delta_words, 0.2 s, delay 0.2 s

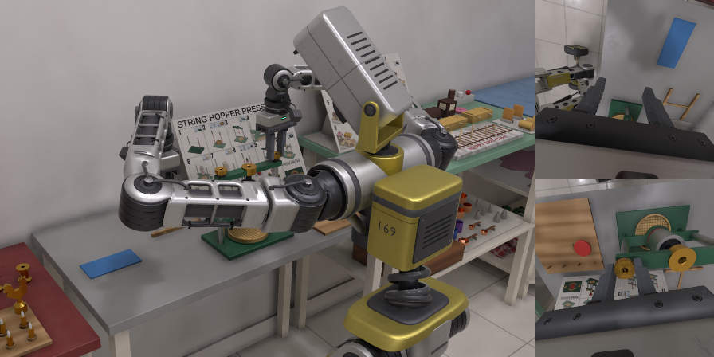R 39 620 1511, 0 100 0, -70 0 -72, 29. L -226 623 1237, 0 100 0, -61 0 79, 59. Base. Camera 854, 1 42 91, 100 -3 0

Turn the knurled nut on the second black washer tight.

R left 1 near 1 cw 49 close 29 L up 1 tipaway 0 B500500500
